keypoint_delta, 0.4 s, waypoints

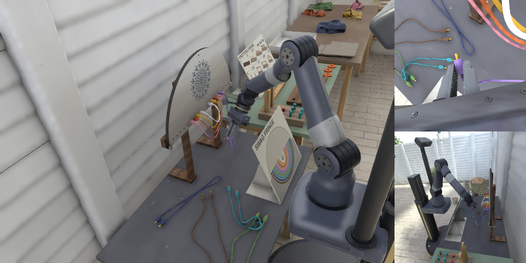R 64 809 1097, -45 84 -29, -38 11 92, 13. Base. Camera 1040, -6 57 82, 99 10 0

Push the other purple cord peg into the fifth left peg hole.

R500412475495513547516510527
